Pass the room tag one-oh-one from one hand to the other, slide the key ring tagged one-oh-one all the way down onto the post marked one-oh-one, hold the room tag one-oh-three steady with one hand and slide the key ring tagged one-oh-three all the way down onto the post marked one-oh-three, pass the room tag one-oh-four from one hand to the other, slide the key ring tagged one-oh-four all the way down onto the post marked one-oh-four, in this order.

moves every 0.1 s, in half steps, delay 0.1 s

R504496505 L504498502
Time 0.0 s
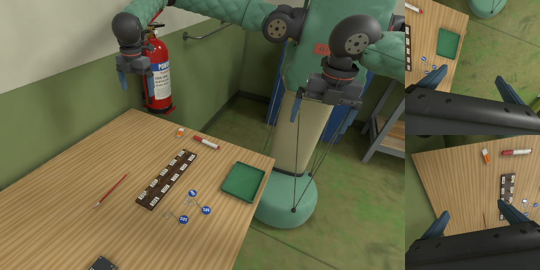C538 R440600434500600500592500461110e460531559 L575587367500600500592500460110e694560333

R502492506 L504494502
R504484505e499470486 L503486500e490494500
R504474505e498458484 L501474502e490482500
R504462505e498448484 L502464503e491470501
R504454505e499444486 L504456502e491464501
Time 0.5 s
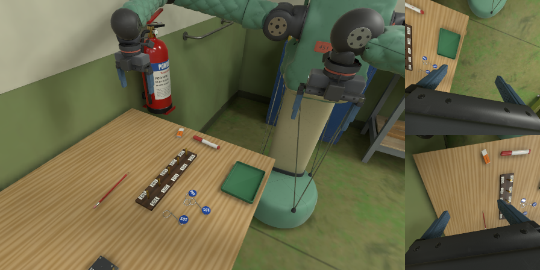C538 R440595434500600500592500461110e460526559 L575583367500600500592500460110e694555333

R504448505e499444486 L504450502e490462500
R504452505e499446486 L503454500e490466500
R502460506e499448486 L503460500e490468500
R502468506e498452487 L503468500e491474501
R504460505e497446485 L503462500e490468500
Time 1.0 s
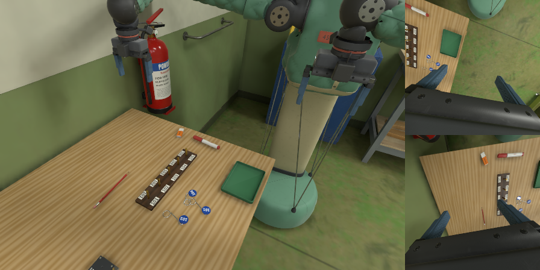C538 R440585434500600500592500461110e461518559 L575572367500600500592500460110e694547333

R504452505e498438484 L501454502e490462500
R504454505e499440486 L504456502e490464500
R505460506e499448486 L504462502e491470501
R504460505e498448484 L504462502e490470500
R504462505e498448484 L503462500e490468500
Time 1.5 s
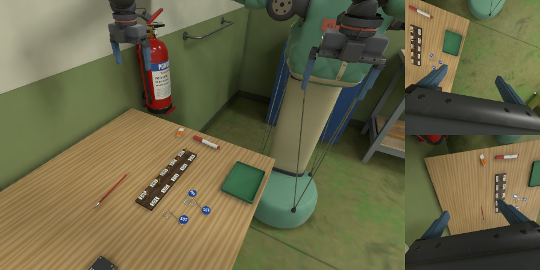C538 R440574434500600500592500461110e461508559 L575562367500600500592500460110e694536333

R504464505e498450484 L503466500e491470501
R502462506e498448484 L504464502e490470500
R502462506e498446484 L504462502e490470500
R505460506e498446484 L504462502e490470500
R505458506e498446484 L504460502e490468500
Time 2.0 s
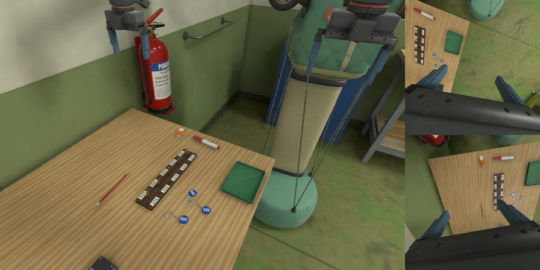C538 R440564434500600500592500461110e461496559 L575551367500600500592500460110e694525333

R504460505e498446484 L504460502e490468500
R504462505e498446484 L503464500e488470501
R504460505e498444484 L501462502e488468501
R504458505e498444484 L502460503e490466500
R503460508e498444484 L504462502e490468500
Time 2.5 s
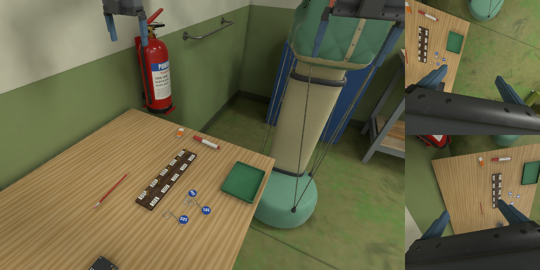C538 R440554434500600500592500461110e460486559 L575541367500600500592500460110e694514333

R503468508e498444484 L504470502e491472501
R504478505e497454482 L504478502e491480501
R504490505e498468484
Re498482484
hold
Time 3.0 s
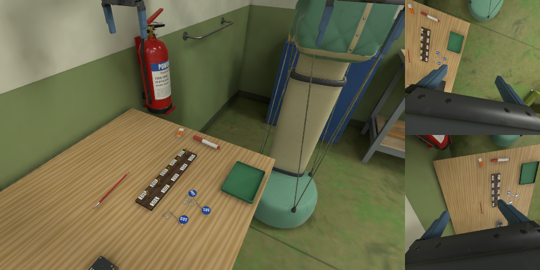C538 R440550434500600500592500461110e460481559 L575537367500600500592500460110e694510333

hold
hold
R505500521e500500500 L498506501500498500500e488498501
R507506534e502510513 L493518500500496500493e486492498
R509508536498500501500e505500514 L490522500500496500500e483500500
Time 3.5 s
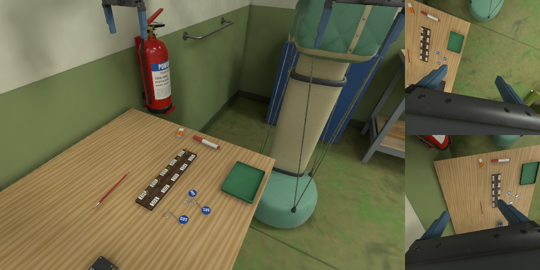C538 R440551436500600500592500461110e460483560 L574539367500600500592500461110e694509333

R508508531e507478510 L489520498498496501500
R507508530498500501500e506478505 L490520497498496501500
R508510529e506486508 L492522496500496500500
R510508527 L492522499501496502500
R510512530498500501500 L489524498501494502493
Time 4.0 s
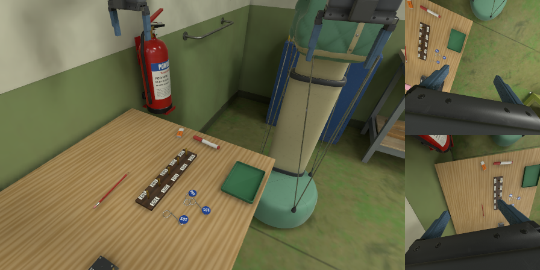C538 R441555443499600499592500460110e464475566 L571546366500600500594500465103e692511333

R509524553 L476544495500490500500
R512536581497500502500 L461572494500486500494
R517546584498500501500 L454586494498484501500
R525552571503500498500 L454586491498484501493
R533560535515500494500 L456586490498484501500
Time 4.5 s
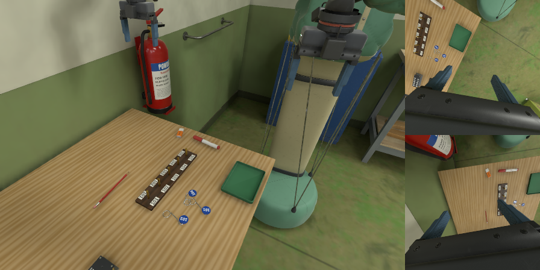C538 R444565460498600498592500460110e473459574 L561563364500600500597500476083e685519335

R541562502525500490500 L455588488498484501494
R548544478529500486500 L452588488500484500500
R548512470532500486500 L453582490500484500493
R541488475527500490500 L466562495500488503500
R537474483519498491500 L480542500500492503500
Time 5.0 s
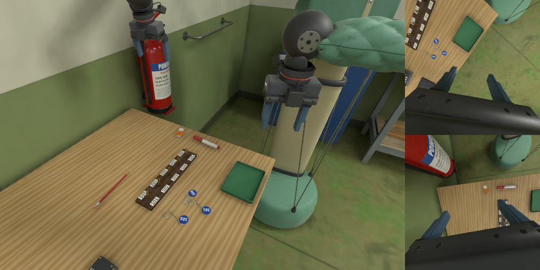C538 R455576457510597524592500460110e462482565 L547589361501600501600499491070e672533339

R529464492514500495500 L490528500498494501500
R525464494514500495500 L490528500498494501500
R523470491515500494500e487708472 L485530496498494501500
R517480493511500495500e494678465 L483526497500494500494
R511486492508500497500e496614468 L489518498
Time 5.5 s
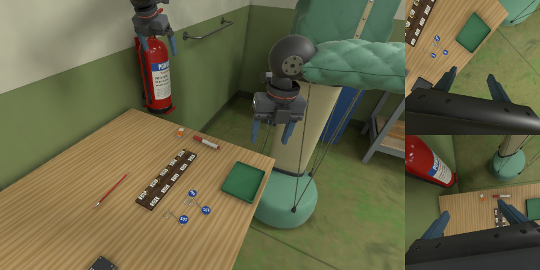C538 R461568454515592535592500460110e459513561 L542597360501600500600499497070e667538341

R509490496506500498500e496562471 L497510500
R510488497e497542475 L500502500500498503500
R512488499502498499500e497536475 L501502502
R512488499503498498500e495528476 L501504502
R509488499503500498500e494522472 L497506500500498500500
